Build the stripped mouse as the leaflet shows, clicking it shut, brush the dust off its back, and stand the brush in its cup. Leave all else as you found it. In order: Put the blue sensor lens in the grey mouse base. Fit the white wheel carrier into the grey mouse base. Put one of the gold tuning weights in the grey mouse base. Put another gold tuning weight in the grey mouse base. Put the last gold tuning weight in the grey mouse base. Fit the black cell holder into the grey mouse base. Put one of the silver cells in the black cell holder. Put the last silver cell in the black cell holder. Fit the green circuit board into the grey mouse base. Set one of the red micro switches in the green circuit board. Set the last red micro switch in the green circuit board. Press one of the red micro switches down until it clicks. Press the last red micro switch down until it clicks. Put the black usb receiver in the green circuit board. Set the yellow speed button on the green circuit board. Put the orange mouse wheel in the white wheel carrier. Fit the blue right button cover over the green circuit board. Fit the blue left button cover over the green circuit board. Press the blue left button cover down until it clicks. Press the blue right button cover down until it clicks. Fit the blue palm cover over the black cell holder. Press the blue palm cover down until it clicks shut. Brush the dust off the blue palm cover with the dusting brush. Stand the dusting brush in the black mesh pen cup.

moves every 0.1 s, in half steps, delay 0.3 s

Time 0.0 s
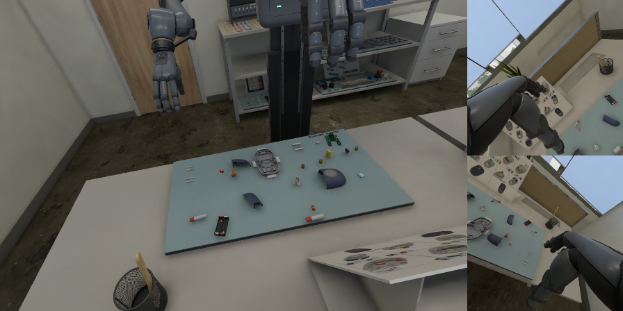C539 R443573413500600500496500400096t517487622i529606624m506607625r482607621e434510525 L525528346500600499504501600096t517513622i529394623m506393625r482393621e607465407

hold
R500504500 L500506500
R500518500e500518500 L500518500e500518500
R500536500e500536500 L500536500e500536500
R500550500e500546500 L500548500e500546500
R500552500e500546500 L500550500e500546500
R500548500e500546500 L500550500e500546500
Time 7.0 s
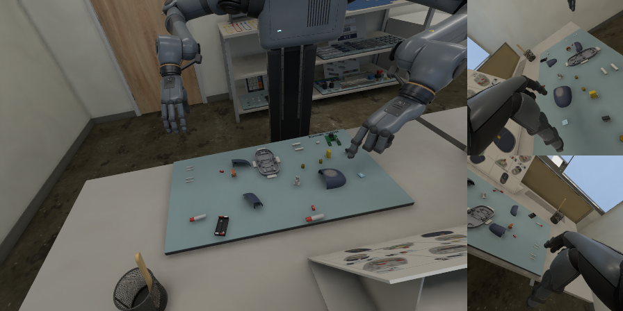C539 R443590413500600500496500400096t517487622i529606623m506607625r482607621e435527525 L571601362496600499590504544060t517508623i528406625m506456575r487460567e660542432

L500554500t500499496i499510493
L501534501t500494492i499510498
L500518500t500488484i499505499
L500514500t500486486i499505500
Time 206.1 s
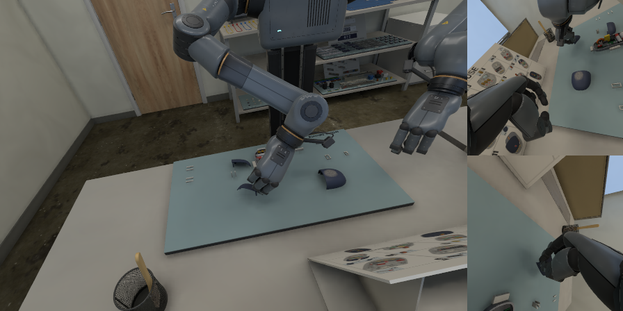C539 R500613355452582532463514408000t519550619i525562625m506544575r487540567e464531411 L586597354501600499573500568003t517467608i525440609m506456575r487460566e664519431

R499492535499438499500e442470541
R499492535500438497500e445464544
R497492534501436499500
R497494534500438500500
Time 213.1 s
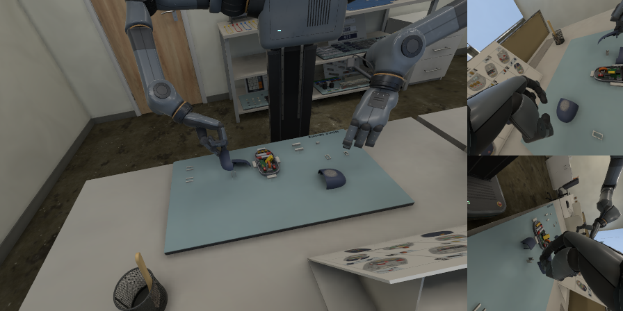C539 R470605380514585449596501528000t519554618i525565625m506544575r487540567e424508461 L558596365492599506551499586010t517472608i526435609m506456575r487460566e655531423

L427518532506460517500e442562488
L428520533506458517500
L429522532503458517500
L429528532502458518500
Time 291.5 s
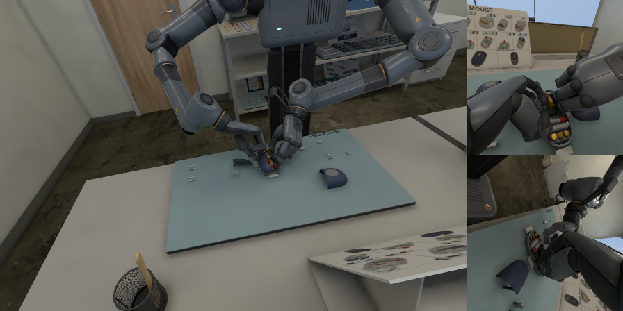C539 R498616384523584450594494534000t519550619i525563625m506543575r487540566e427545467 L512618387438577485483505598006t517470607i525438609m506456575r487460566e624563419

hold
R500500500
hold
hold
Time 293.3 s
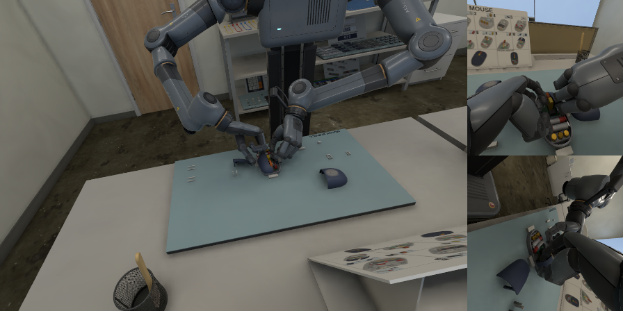C539 R498617384520583448594499534009t516530625i525567625m506543575r487540566e427544467 L512618387438577485483505598006t517470607i525438609m506456575r487460566e624563419

Rt502515498i499492500
Ri500497500
Rt500504499i500501500
Rt500502500i500504500
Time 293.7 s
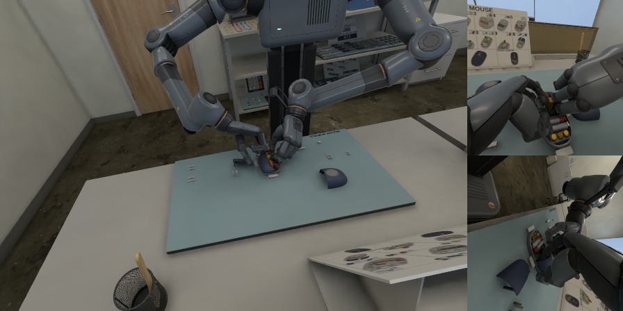C539 R498617384520583448594499534008t516530625i525566625m506543575r487540566e427544467 L512618387438577485483505598006t517470607i525438609m506456575r487460566e624563419

Rt500501500i500502500
Ri500501500
L500498500
R499498504 L500490500
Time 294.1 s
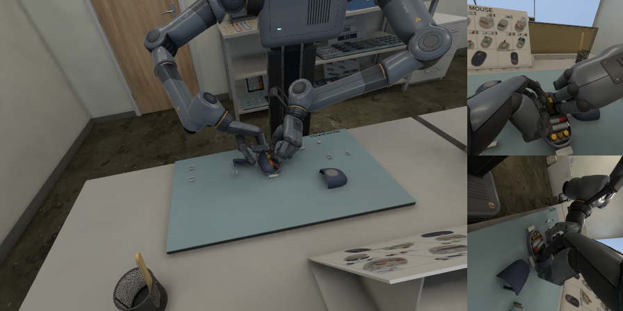C539 R498617384520583448594499534002t517536624i525566625m506543575r487540566e427544467 L512618387438577485483505598006t517470607i525438609m506456575r487460566e624563419

R497498511 L500480500
R497496514 L500474500
R497494514 L503472497501504499500
R499492507 L507470484504516493500e517458474
R501492501 L513470470508528486500
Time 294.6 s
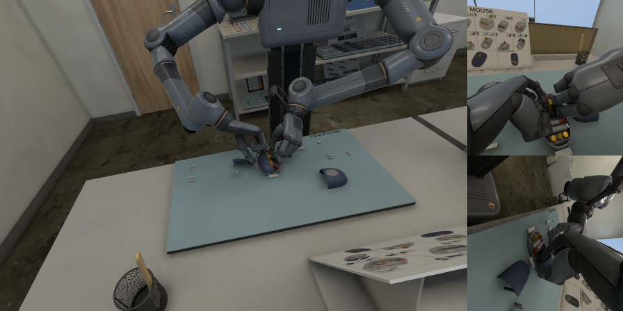C539 R498617385520583448594498534002t517536624i525567625m506543575r487540566e426544468 L512616387438577485483505598006t517470607i525438609m506456575r487460566e624562419

R499490499501494501500 L515474462511536480500
R496488499503488503500 L517478457511538480500
R492490500506472506500 L517484457510540479500e505404460
R490492501510458510500 L517486457508540477500e493398462
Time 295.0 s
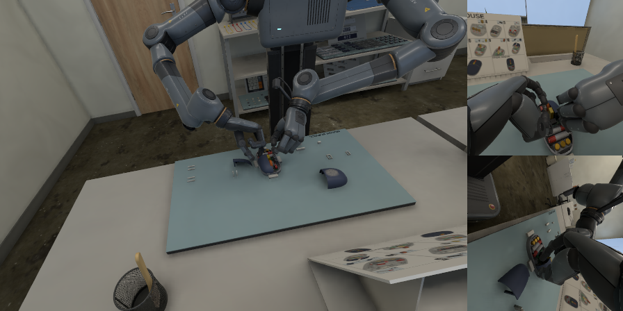C539 R498615387520583448594499534002t517536624i525567625m506543575r487540566e425542469 L513610384441580494493503600006t517470607i525438609m506456575r487460566e628554415

R487494499510446513500 L518488456507540479500e484398468
R487496499510442515500 L518490456507538479500
R486496500509440517500 L518492459504536479500
R487494501507438518500 L515492462503536477500
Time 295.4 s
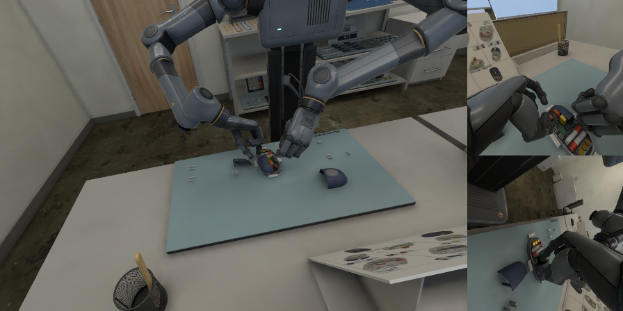C539 R497613387526586456586501552002t517536624i525567625m506543575r487540566e426541464 L517607376456588515522494597006t517470607i525438609m506456575r487460566e629535406

R487496501504438518500 L517494463500534477500
R489496500503438520500 L517494460498534479500
R490496501500438520500 L518496459498534479500
R490496501497438520500 L517496460497532480500
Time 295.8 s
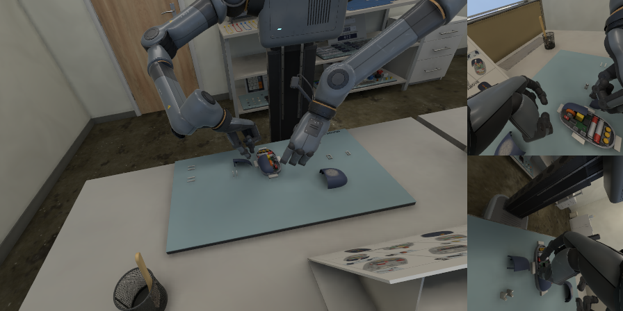C539 R494612388532591474555505584002t517536624i525567625m506543575r487540566e431542450 L522605368476593528547485587006t517470607i525438609m506456575r487460566e621514401

R489498503494438520500 L518498462496534482500
R492498503493440518500 L520500460494536480500
R493498504492440517500 L522502455493536479500
R490498504490438516500 L524504450493538479500
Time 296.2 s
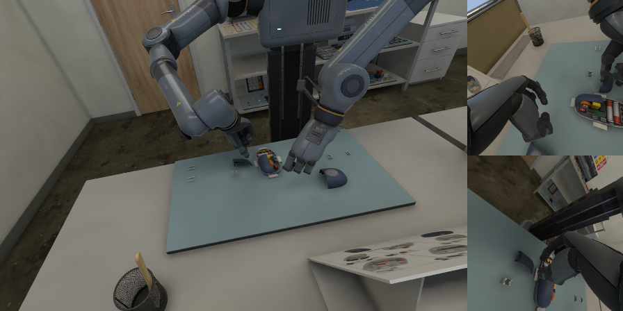C539 R491612389528595488511510599002t517536624i525567625m506543575r487540566e436540439 L526604359497595530564478574006t517470607i525438609m506456575r487460566e607502400

R489498506487440513500 L527506445491536480500
R489498506486440511500 L527508445490532485500
R489498506485440510500 L524508453493520490500
R490498504485440510500 L520508466497510494500
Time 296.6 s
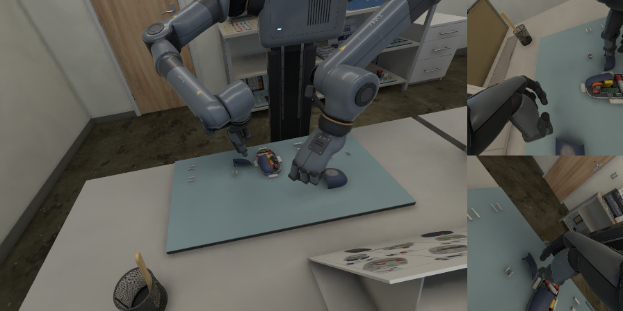C539 R489611390521598492459516590002t517536624i525567625m506543575r487540566e438535433 L532604348521595523579470554006t517470607i525438609m506456575r487460566e603512399

R489498506484440507500 L511504480497506497500
R490498507482440504500 L504502490
R487498507482440502500 L501500496
R487498507483438500500
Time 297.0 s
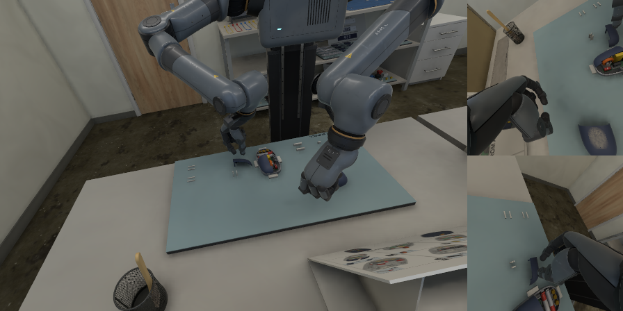C539 R486611390518598490427520565002t517536624i525567625m506543575r487540566e437532434 L537606339530594516583466545006t517470607i525438609m506456575r487460566e600516399

R487500507483438497500
R489500506483440494500
R486500506483440492500
R486500506483440492500
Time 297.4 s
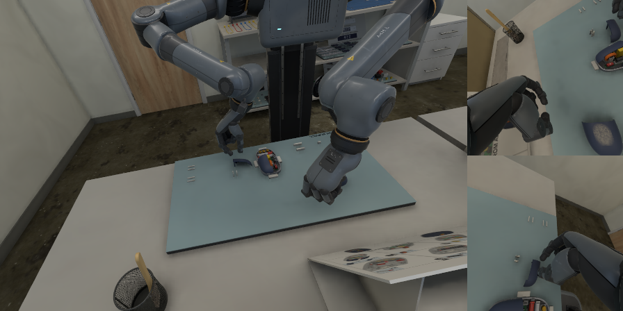C539 R484611391523596486406525523002t517536624i525567625m506543575r487540566e432525440 L538606338531594515583466544006t517470607i525438609m506456575r487460566e600517399

R486500506484440490500
R486502506487440487500
R486502503489442486500
R486504503490444485500
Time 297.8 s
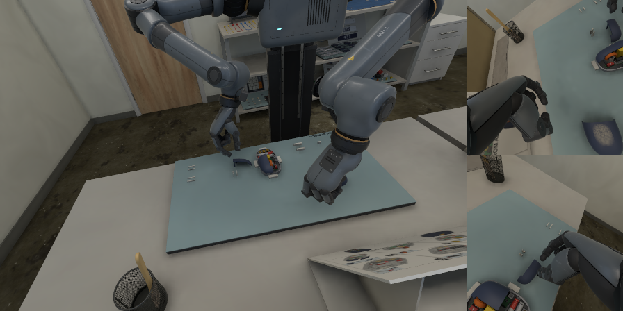C539 R481611392534593487408531476002t517536624i525567625m506543575r487540566e426517452 L538606337531594515583466544006t517470607i525438609m506456575r487460566e600517399

R487504501493450484500 L499500499
R489504500494460489500
R491504497496474493500 L500500500
R496506499499486496500
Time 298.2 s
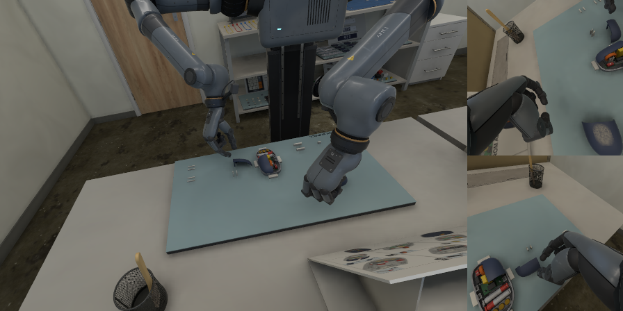C539 R479612393547588497430535437002t517536624i525567625m506543575r487540566e423509463 L538606338531594515583466544006t517470607i525438609m506456575r487460566e600517399

R499506499
R500506500
hold
R500502500
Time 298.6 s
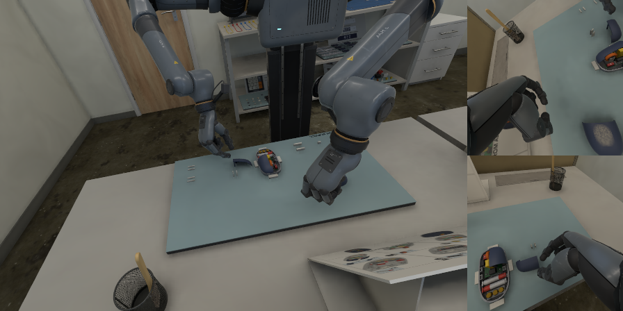C539 R477613394552585506448537423002t517536624i525567625m506543575r487540566e423508466 L538606337531594515583466544006t517470607i525438609m506456575r487460566e600518399

R500502500
hold
hold
hold
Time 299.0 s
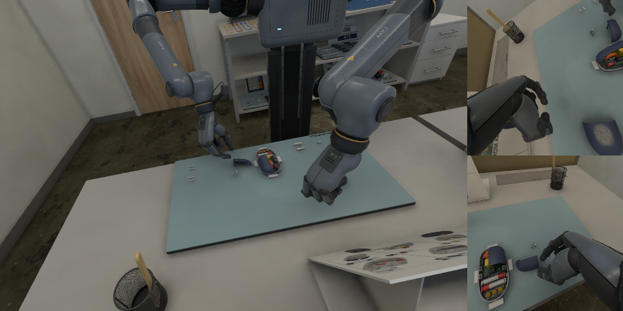C539 R477613394553585506448537423002t517536624i525567625m506543575r487540566e423508466 L538606337531594515583466544006t517470607i525438609m506456575r487460566e600517399

R501512501
R501526501
R504530501499500499500
R510526501
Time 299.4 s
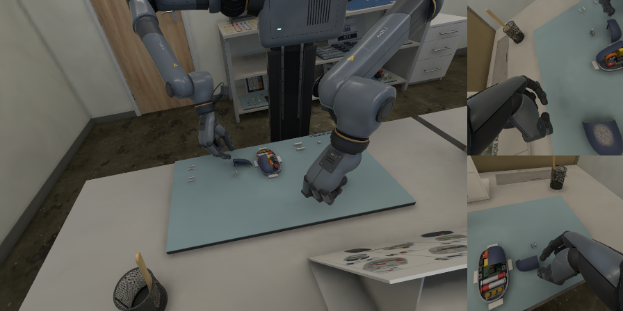C539 R477614394552585506448537423002t517536624i525567625m506543575r487540566e423509466 L538606337531594515583466544006t517470607i525438609m506456575r487460566e600517399

R513516501500500500500
R511506500
R507500499
R504500501
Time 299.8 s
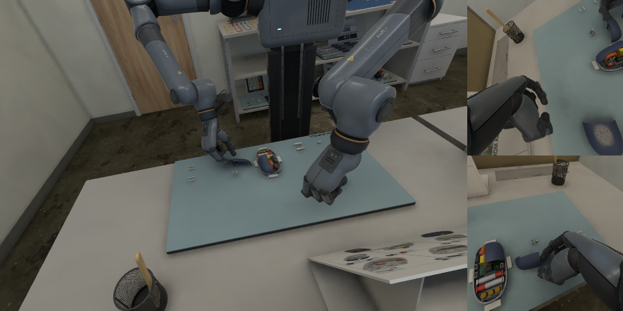C539 R479620394553585505448537423002t517536624i525567625m506543575r487540566e423512463 L538606337531594515583466544006t517470607i525438609m506456575r487460566e600517399

R501500501
hold
hold
Rt503514496i500495500
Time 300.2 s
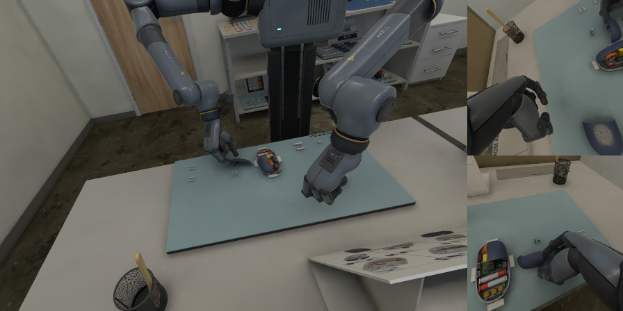C539 R480620394553585506448537423002t517536624i525567625m506543575r487540566e423514462 L538606337531594515583466544006t517470607i525438609m506456575r487460566e600517399

hold
Rt502512496
hold
Rt501505498i500498500
Rt501506497i500496500
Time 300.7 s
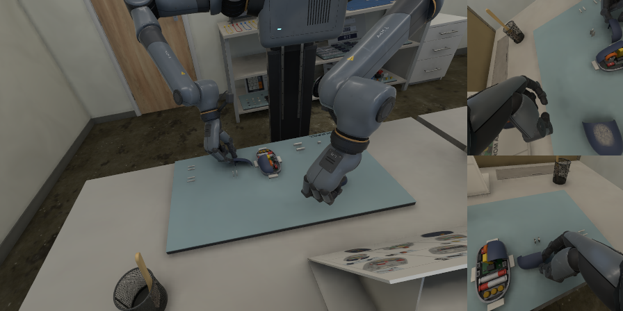C539 R480620394553585506448537423000t519547621i525563625m506543575r487540566e423514462 L538606337531594515583466544006t517470607i525438609m506456575r487460566e600517399

Rt501507496i499494499
Rt501508495i499493498
Rt502507496i499492497
hold
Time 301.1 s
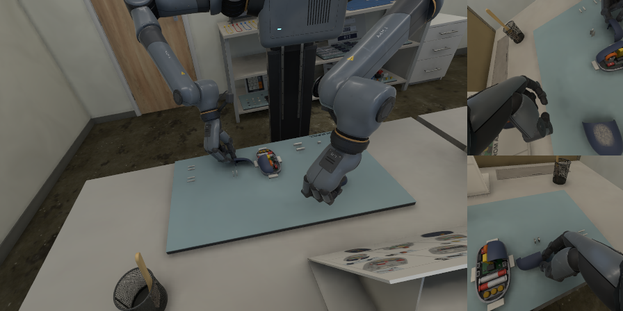C539 R480620394553585506448537423000t519550620i525563626m506543575r487540566e423514462 L538606337531594515583466544006t517470607i525438609m506456575r487460566e600517399

hold
hold
R501496501
R501492501
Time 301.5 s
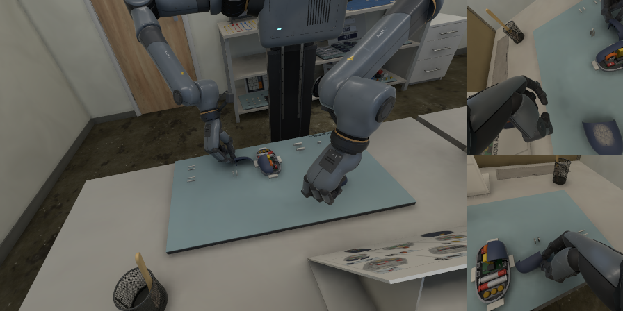C539 R480620394553585506448537423000t519551618i525562625m506543575r487540566e423514462 L538606337531594515583466544006t517470607i525438609m506456575r487460566e600517399

R500486500
R500484500
R500482500
R501482501
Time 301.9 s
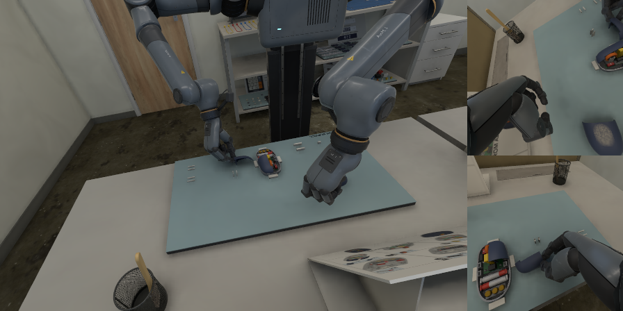C539 R480619394553585506448537423000t519551618i525562625m506543575r487540566e423513463 L538606337531594515583466544006t517470607i525438609m506456575r487460566e600517399

R500484500
R500486500
hold
R503496500
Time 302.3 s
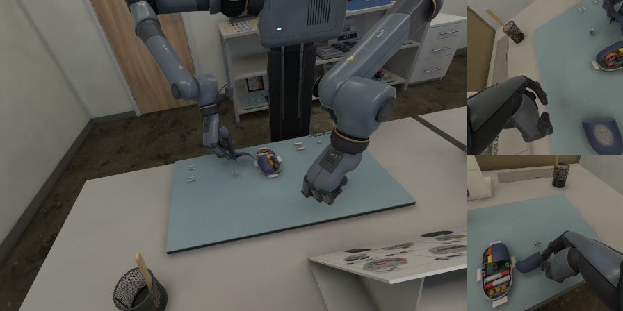C539 R480616394553585506448537423000t519551618i525562625m506543575r487540566e423511464 L538606337531594515583466544006t517470607i525438609m506456575r487460566e600517399

hold
hold
R500494500
R500486500
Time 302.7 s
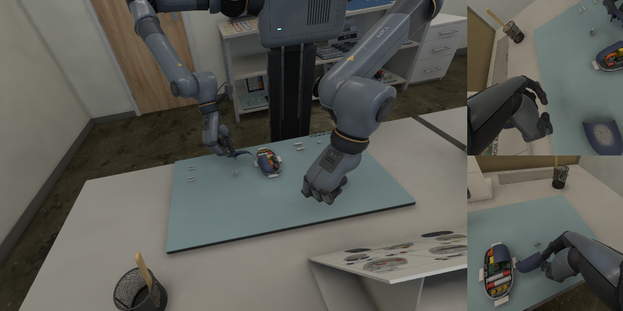C539 R480614394553585506448537423000t519551618i525562625m506543575r487540566e423510465 L538606337531594515583466544006t517470607i525438609m506456575r487460566e600517399

R503484500500504500500
R506486500500508500500
R514488500500516500500
R523488500500526500500
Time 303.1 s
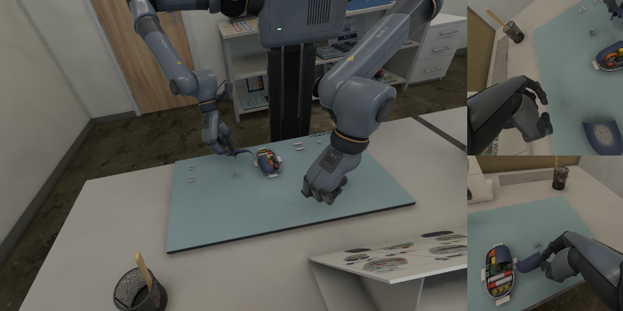C539 R480612394553585505448537423000t519551618i525562625m506543575r487540566e423509465 L538606337531594515583466544006t517470607i525438609m506456575r487460566e600517399

R530488498501536501500
R534490497501542501500e504518467
R541490496501550501500
R544492495501556501500
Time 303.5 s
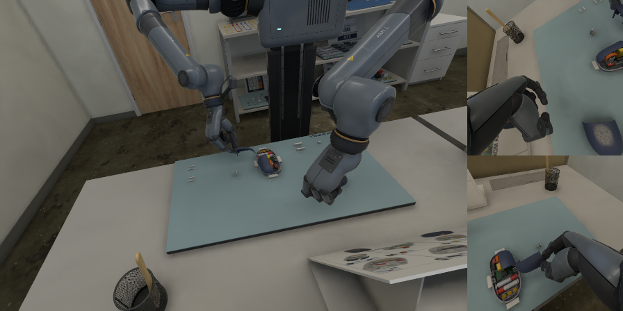C539 R484610394553585497437537432000t519551618i525562625m506543575r487540566e423509465 L538606337531594515583466544006t517470607i525438609m506456575r487460566e600517399

R548492494501558501500
R551494494501558501500
R551496494501558501500
R551498494500560503500
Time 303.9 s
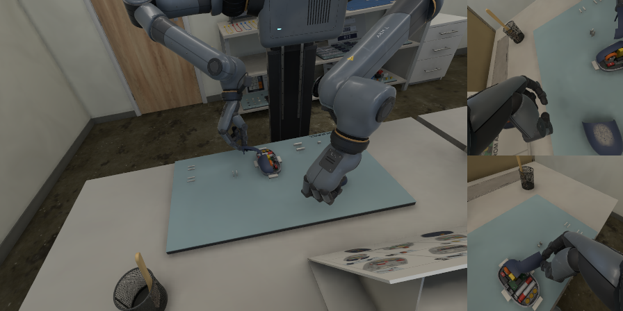C539 R492608392547586479416537460000t519551618i525562625m506543575r487540566e424515456 L538606337531594515583466544006t517470607i525438609m506456575r487460566e600517399

R549498495500560503500
R549498493501558501500e562558429
R549502493501558501500 Le497496500
R551504494501558501500e575546439
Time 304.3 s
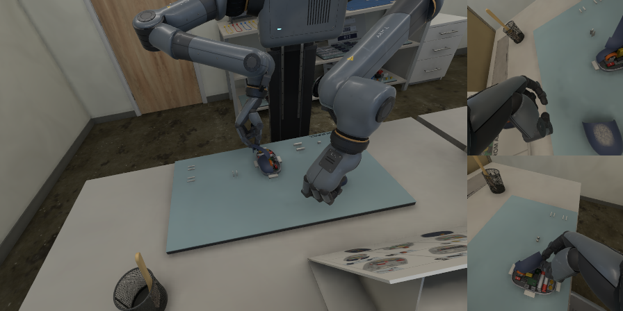C539 R502607391533586462406535500000t519551618i525562625m506543575r487540566e432529441 L538606337531594515583466544006t517470607i525438609m506456575r487460566e600517399

R548506494500558500500e572524442
R542510494500552500500e566506447
R531514494500536500500e548500463
R517518497501520499500e527500481
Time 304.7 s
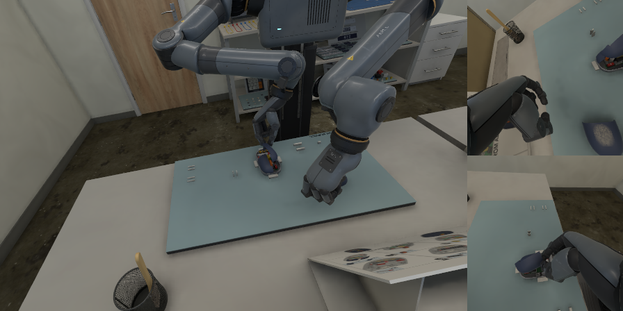C539 R513607389513587452415534539000t519551618i525562625m506543575r487540566e447541427 L538606337531594515583466544006t517470607i525438609m506456575r487460566e599517399

R506516500e511498491
R500510500e501492496
R497504500500500500500e504494496
R500500500
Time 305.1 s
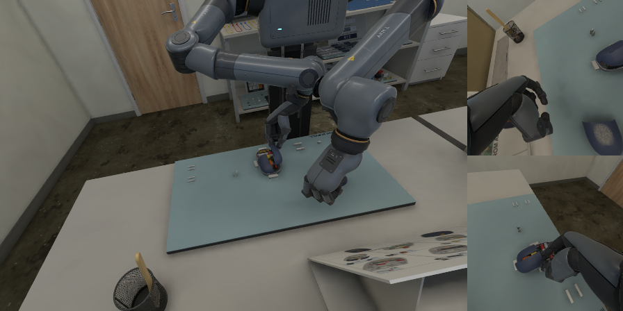C539 R518610388501587451426534559000t519551618i525562625m506543575r487540566e457542418 L538606337531594515583466544006t517470607i525438609m506456575r487460566e599517399

hold
hold
hold
R497510500499500501500
R497518500
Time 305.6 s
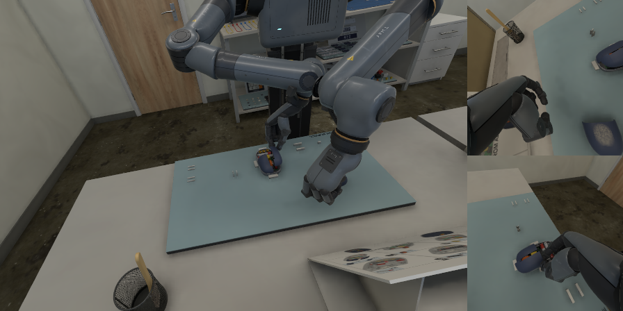C539 R518611388501587451426534559000t519551618i525562625m506543575r487540566e458541418 L538606337531594515583466544006t517470607i525438609m506456575r487460566e599517399

R497522500499498501500
R500518500
R500512500
R500506500
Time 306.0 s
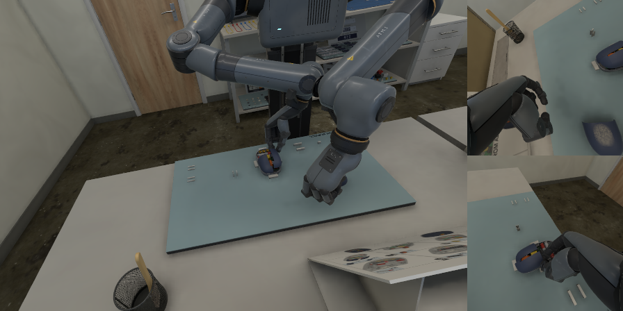C539 R517614388500587451426534558000t519551618i525562625m506543575r487540566e458541418 L538606337531594515583466544006t517470607i525438609m506456575r487460566e599517399

hold
R500502500
hold
hold
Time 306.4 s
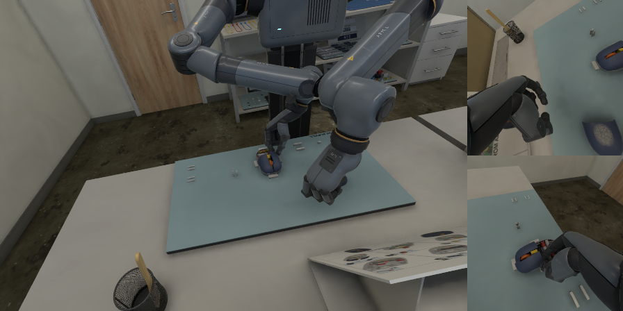C539 R517616388501587450425533558000t519551618i525562625m506543575r487540566e459543418 L538606337531594515583466544006t517470607i525438609m506456575r487460566e599517399

hold
R500500500
R500502500503502500500
hold
R500502500
hold
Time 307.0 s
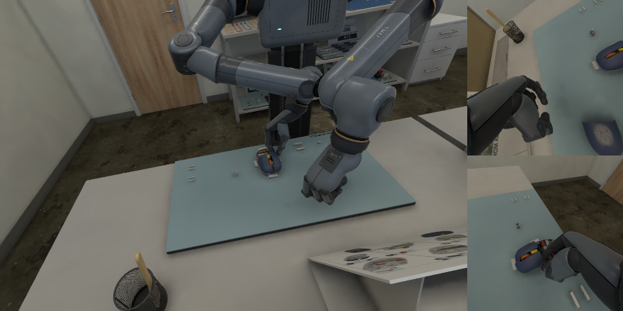C539 R517616388501587450425533558000t519551618i525562625m506543575r487540566e459543418 L538606337531594515583466544006t517470607i525438609m506456575r487460566e599517399

hold
hold
R500500500500500497500
R500500500499500496500
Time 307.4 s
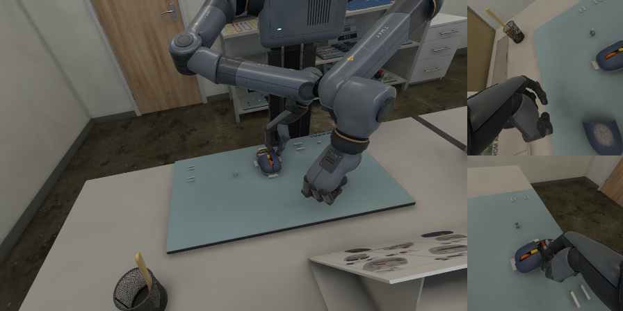C539 R517617388500587452426533559000t519551618i525562625m506543575r487540566e459543418 L538606337531594515583466544006t517470607i525438609m506456575r487460566e599517399

R500502500
hold
hold
hold
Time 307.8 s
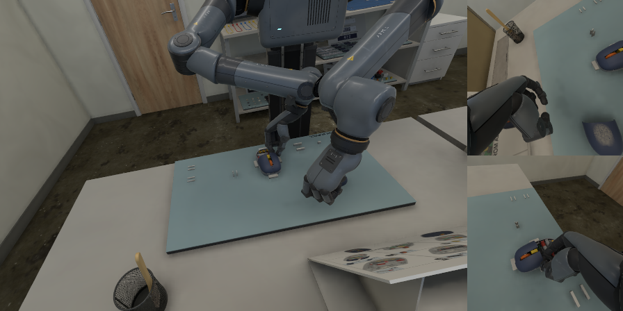C539 R517617388502587451427534559000t519551618i525562625m506543575r487540566e458543418 L538606337531594515583466544006t517470607i525438609m506456575r487460566e599517399

R500500500500502497500
R500500500501504496500
R500500500501504496500
R500500500501502496500
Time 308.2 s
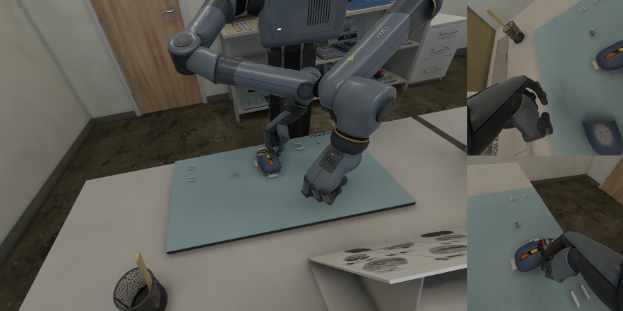C539 R517617388502587451427535559000t519551618i525562625m506543575r487540566e458543418 L538606337531594515583466544006t517470607i525438609m506456575r487460566e599517399

R500500500500502497500
hold
hold
Rt499489504i500505500
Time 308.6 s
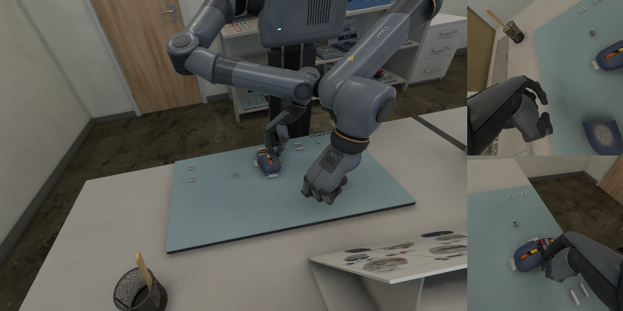C539 R517617388503588452429536561000t519551618i525562625m506543575r487540566e457543419 L538606337531594515583466544006t517470607i525438609m506456575r487460566e599517399

Rt499479506i501508500
Rt498471506i501510499
Rt499484503i501512500
Rt500502500i501508501
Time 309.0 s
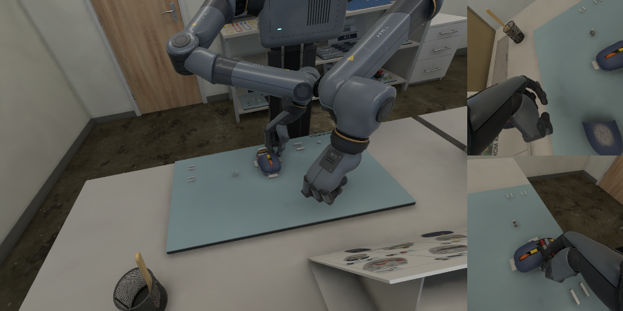C539 R517617388503587451430537561000t519547620i525564625m506543575r487540566e457543419 L538606337531594515583466544006t517470607i525438609m506456575r487460566e599517399

Rt500511498i500499501
Rt500511498i499492501
Ri499491501
Ri499491500
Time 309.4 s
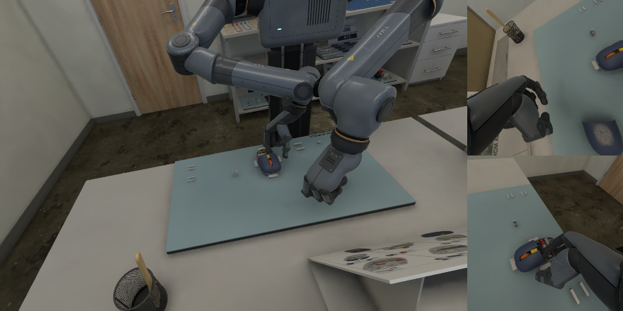C539 R518617388503587451430537561011t518530624i526572624m506543575r487540566e457543419 L538606337531594515583466544006t517470607i525438609m506456575r487460566e599517399

Rt500502500i499493500
Rt500501500i500499499
Ri500505499
Ri501509500
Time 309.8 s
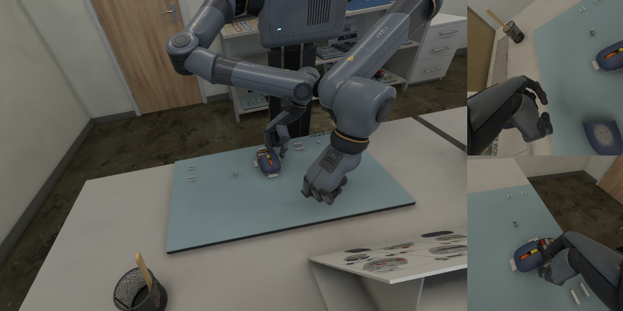C539 R517617388503587452430536561000t517538622i525563625m506543575r487540566e457543419 L538606337531594515583466544006t517470607i525438609m506456575r487460566e599517399

Rt499497501i501509499
Ri500505500
R500500500i500501500
Ri500498501
